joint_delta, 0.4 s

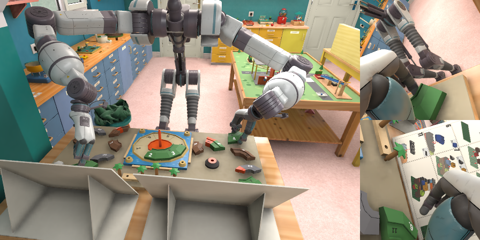R joints 131 52 -123 105 41 -41 38, 817 -273 80, 27 -35 -90, 80 60 1, 35, tips 21 20 153, 21 97 155, 9 54 93. L joints 70 62 -48 103 108 -104 -126, 543 337 39, 5 -24 -97, 94 35 -4, 30, tips 21 -22 153, 22 -92 155, 9 -54 92. Torso joints 397. Base. Camera 1430 183 648, -85 -10 -52, -12 99 0

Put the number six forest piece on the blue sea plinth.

R500500500500500500500499t500501500i499499500m500500499 L504500504504506498511483t501486498i502514498m500501493 B500500500
